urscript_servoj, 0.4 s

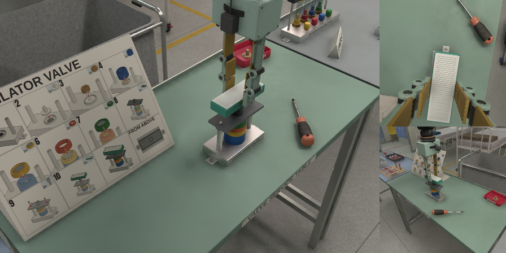R joints -28 47 77 0 57 119, 839 434 177, 0 0 -100, -100 1 0, 48. Torso joints 156. Camera 379 1066 736, 53 -54 -66, -71 -70 0
servoj([-0.4928, 0.8127, 1.3449, 0.0003, 0.9872, 2.0733])
rq_move(185)
set_torso([0.156])

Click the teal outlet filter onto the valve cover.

servoj([-0.4929, 0.8291, 1.3592, 0.0006, 0.9541, 2.0734])
rq_move(199)
